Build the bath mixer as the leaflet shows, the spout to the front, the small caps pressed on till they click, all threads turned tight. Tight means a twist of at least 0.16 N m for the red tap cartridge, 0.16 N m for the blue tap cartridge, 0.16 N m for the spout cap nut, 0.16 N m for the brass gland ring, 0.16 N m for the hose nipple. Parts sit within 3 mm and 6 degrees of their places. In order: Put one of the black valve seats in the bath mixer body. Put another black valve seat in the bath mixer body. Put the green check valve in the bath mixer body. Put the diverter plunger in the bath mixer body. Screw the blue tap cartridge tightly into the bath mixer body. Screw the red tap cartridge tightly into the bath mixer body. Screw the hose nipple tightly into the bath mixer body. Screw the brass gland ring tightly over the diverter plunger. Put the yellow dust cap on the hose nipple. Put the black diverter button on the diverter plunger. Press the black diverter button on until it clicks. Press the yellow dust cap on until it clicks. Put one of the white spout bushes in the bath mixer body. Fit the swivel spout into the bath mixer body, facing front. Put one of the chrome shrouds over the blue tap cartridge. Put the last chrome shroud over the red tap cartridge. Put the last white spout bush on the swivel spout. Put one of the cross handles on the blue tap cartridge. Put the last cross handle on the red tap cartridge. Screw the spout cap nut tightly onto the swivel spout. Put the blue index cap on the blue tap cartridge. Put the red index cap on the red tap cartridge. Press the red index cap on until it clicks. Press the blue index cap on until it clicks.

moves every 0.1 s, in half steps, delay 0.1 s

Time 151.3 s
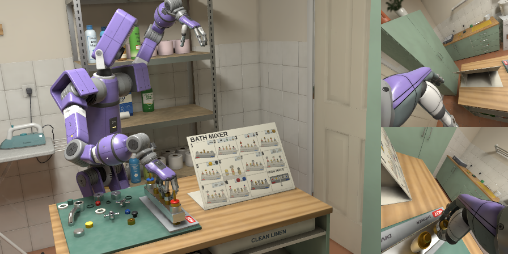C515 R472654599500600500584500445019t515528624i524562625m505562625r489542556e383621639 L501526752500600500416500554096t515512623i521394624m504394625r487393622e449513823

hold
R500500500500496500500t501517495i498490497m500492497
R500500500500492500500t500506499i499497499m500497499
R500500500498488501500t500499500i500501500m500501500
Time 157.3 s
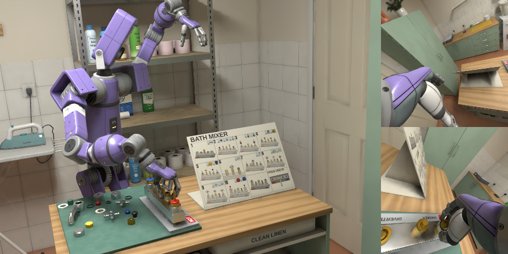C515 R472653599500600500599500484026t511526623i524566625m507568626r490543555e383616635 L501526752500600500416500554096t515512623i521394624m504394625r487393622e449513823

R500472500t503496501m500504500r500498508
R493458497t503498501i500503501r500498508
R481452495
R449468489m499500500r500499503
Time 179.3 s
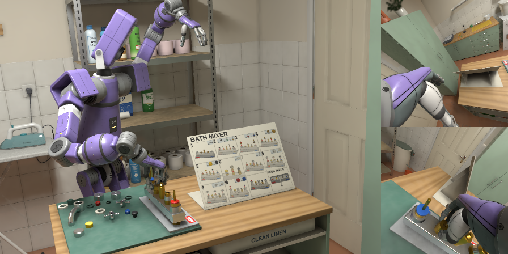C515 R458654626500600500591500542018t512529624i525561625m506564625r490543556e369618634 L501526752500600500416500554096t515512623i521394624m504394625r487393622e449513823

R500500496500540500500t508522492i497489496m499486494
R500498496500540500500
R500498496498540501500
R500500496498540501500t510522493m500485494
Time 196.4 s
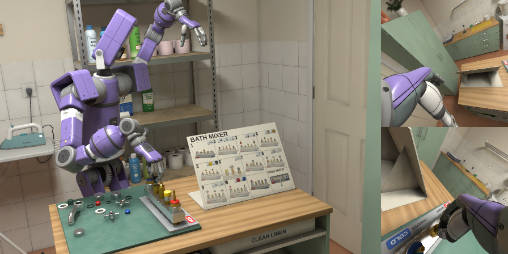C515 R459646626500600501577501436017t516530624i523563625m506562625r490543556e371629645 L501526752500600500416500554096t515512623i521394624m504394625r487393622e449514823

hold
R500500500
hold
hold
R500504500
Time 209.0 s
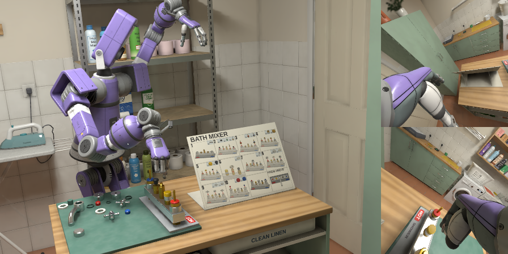C515 R470634599498600502535503406000t521544580i517548625m506544575r490540566e397618641 L501526752500600500416500554096t515512623i521394624m504394625r487393622e449514823

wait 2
Rt500500502i500503501
Rt499498518i498517504
Rt497481538i498533504
Rt495458541i498544501
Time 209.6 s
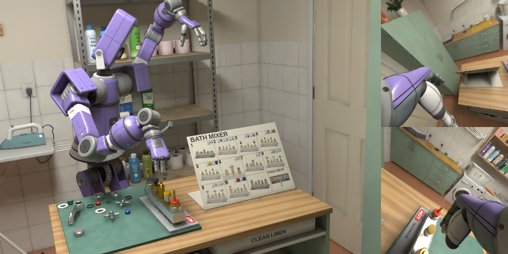C515 R470635599498600502535503406000t521545585i517552626m506544575r490540566e397618641 L501526752500600500416500554096t515512623i521394624m504394625r487393622e449514823

Rt496448525i500540497
Rt497460507i500525496
Rt499481498i500514496
Rt500492498i500508497
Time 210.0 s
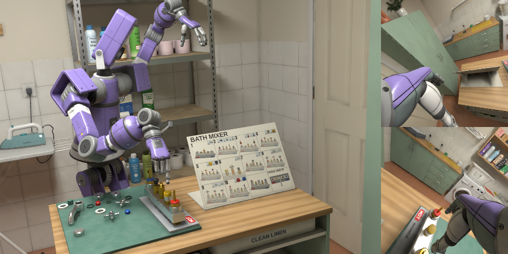C515 R470635599498600502535503406061t516495625i515598626m506544575r490540566e397618641 L501526752500600500416500554096t515512623i521394624m504394625r487393622e449514823

Ri500506498
Rt500503501i500501500
R486506504500494500500t500510501i500494500
R469516510499486498500t500511501i500488500
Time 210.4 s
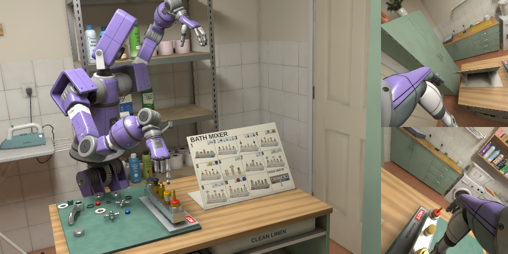C515 R470635599497600502535503406070t515488623i515603625m506544575r490540566e397618641 L501526752500600500416500554096t515512623i521394624m504394625r487393622e449514823

R446528515499476498500t500511500i500489498e419526494
R424538521499468498500t500509496i500489490
R405546525499460498500t499511489i500488483
R396554529500454500500t500512486i500492489
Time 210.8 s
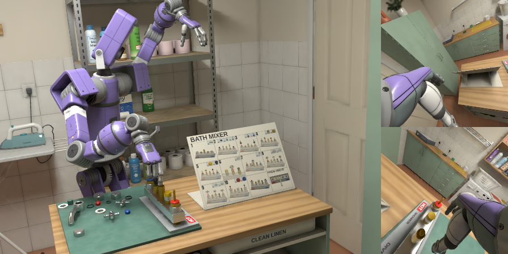C515 R459640603499600500550501413048t516503624i515587623m506544575r490540566e380623641 L501526752500600500416500554096t515512623i521394624m504394625r487393622e449513823

R394552530501452497500t500508497i500499503m500500499r500500499
R390556530501452497500t500501496i501500497
R392554531502452499500t500500497i500500498
R391554532501452502500t500503494i500496495m500500499r500500499
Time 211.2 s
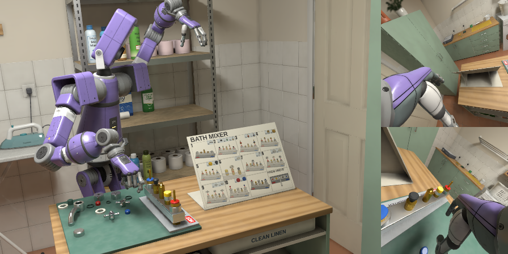C515 R435652609500600499577499437033t516514615i515580615m506544574r490540566e347624644 L501526752500600500416500554096t515512623i521394624m504394625r487393622e449513823

R394554530501454502500t500501496i500500498m500500501r500500501e388456539
R400552529503456501500t500500501i500499499m500500501e408458541
R418544523501464502500t500497501i500502499r500500501
R435534517501472502500t500500501i500499500
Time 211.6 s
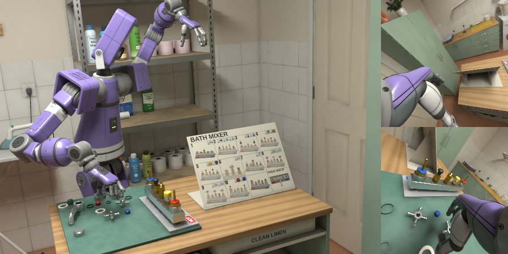C515 R413663616501600500595499468031t516515609i516578609m506544574r490540566e321615653 L501526752500600500416500554096t515512623i521394624m504394625r487393622e449513823

R458522512501482502500t500504499i500497499m500500498r500500498
R476514507500490500500t500507499i501494499m500500497r500500497
R488506503500496500500t500506499i501494499m500500497r500500497
R494504501501498502500t500498497i500503499m500500502r500500501
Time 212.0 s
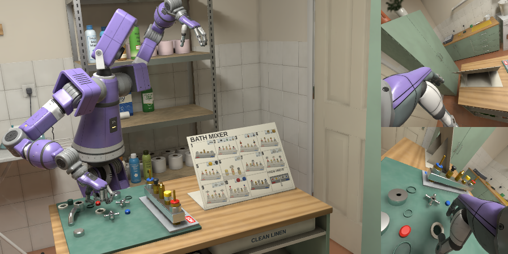C515 R403668619501600499598499482028t516517610i516576609m506544573r490540565e314610657 L501526752500600500416500554096t515512623i521394624m504394625r487393622e449513823

Rt500496498i499505500
Rm500500502
Rr500500501
Rt500499500
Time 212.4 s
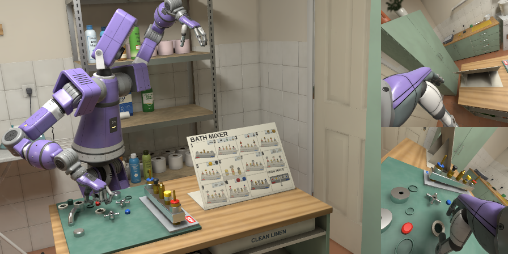C515 R402669619500600500599500483031t516515608i516578608m506544574r490540566e314610657 L501526752500600500416500554096t515512623i521394624m504394625r487393622e449513823

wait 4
R500498500
hold
hold
R500508500500506500500
R500520500500512500500
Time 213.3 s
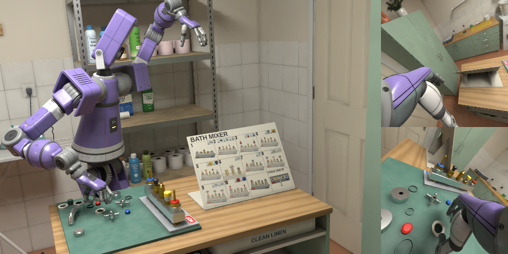C515 R402669619500600500599500483031t516515608i516578608m506544574r490540566e314610657 L501526752500600500416500554096t515512623i521394624m504394625r487393622e449513823

R500532500500512500500
R500538500500508500500
R500530500
R500520500t500502499i500498499
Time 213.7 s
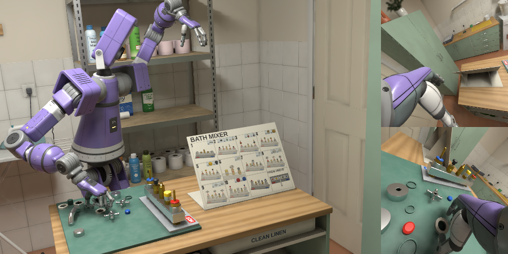C515 R402675619500600500597500476031t516515608i516578608m506544574r490540566e315614659 L501526752500600500416500554096t515512623i521394624m504394625r487393622e449513823

R500510500t501504499i501496499
R500504500t501504499
Rt501504499i501495500
Rt500504499i500495500
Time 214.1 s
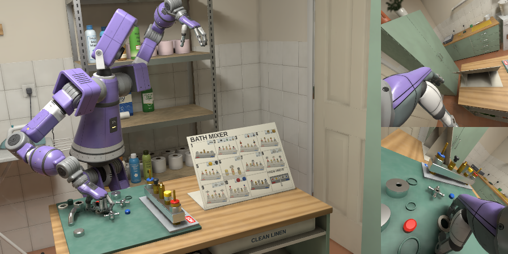C515 R402678619500600500597500475027t516518607i516575608m506544574r490540566e315615660 L501526752500600500416500554096t515512623i521394624m504394625r487393622e449513823

Rt500504500i500495500
Ri500498500
Rt500499500i500498499
Rt500502499i501496498m500500497r500500497
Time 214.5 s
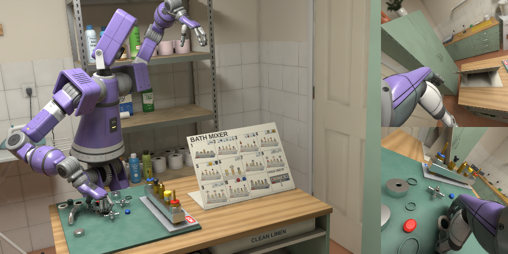C515 R402678619500600500597500475022t516521607i517572608m506544574r490540566e315615660 L501526752500600500416500554096t515512623i521394624m504394625r487393622e449513823

hold
Rt501505499i501495499m500500497r500500497
Rm500500497r500500497
Rm500500497
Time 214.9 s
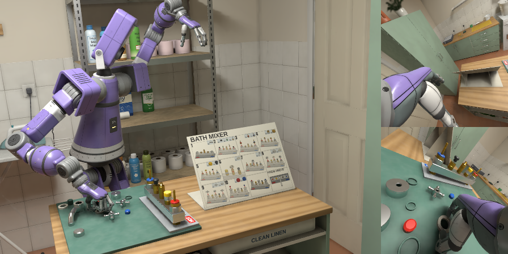C515 R402678619500600500597500475021t517521606i517571607m506544571r490540563e315615660 L501526752500600500416500554096t515512623i521394624m504394625r487393622e449513823

Rm500500497r500500497
Rt500504499m500500497r500501497
hold
Rm500500497r500501497
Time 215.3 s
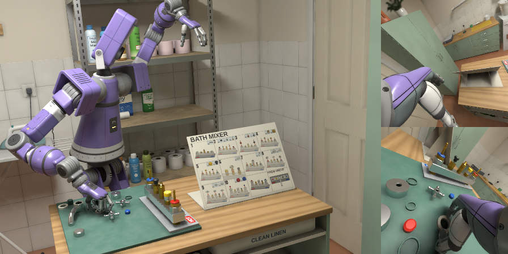C515 R402678619500600500597500475021t517522607i517571608m506544567r490541559e315615660 L501526752500600500416500554096t515512623i521394624m504394625r487393622e449513823

hold
R502496499500502500500m501500497r500501498
R502490496
R508476490
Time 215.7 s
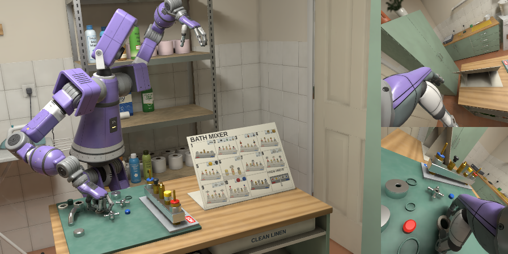C515 R402677619500600500597500475021t517522607i517571608m506544564r490542556e315615660 L501526752500600500416500554096t515512623i521394624m504394625r487393622e449513823

R516464481
R527454464500502500500m500501499r500501500
R536446452
R542440446500502500500
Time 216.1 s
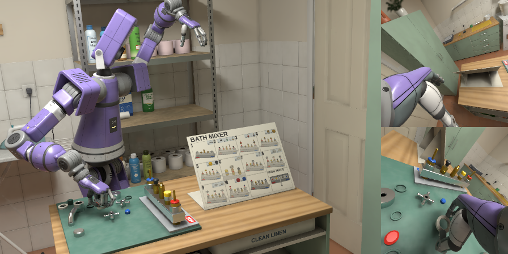C515 R406669613500600500597500474021t517522607i517570608m507545563r490543556e317613655 L501526752500600500416500553096t515512623i521394624m504394625r487393622e449513823

R546438441500504500500
R548436440
R548434440500502500500
R545436439500502500500
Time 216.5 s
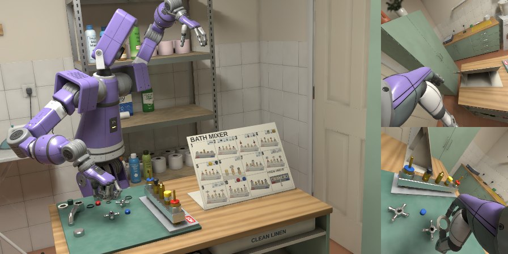C515 R416655600500600500596500472021t517522607i517570608m507545562r490543556e326607642 L501526752500600500416500553096t515512623i521394624m504394625r487393622e449513823

R540444447
R534452456499502498500
R527462467
R517476478
